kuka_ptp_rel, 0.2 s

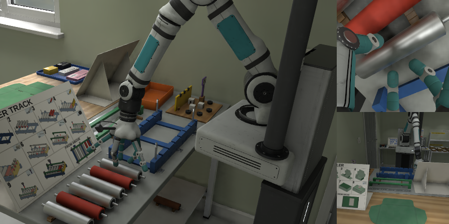R joints -26 32 124 33 24 77, 429 246 62, -4 22 -97, 17 -96 -23, 49, tips 0 -33 147, 113 -37 129, 19 26 146, -19 26 146, -113 -37 129. Torso joints 692. Base. Camera -289 1046 756, 51 -75 -42, -81 -58 7

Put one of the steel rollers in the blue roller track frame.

PTP_REL {A1 0.00, A2 0.03, A3 -0.11, A4 -0.36, A5 0.26, A6 0.35}
GRIP(49.4)
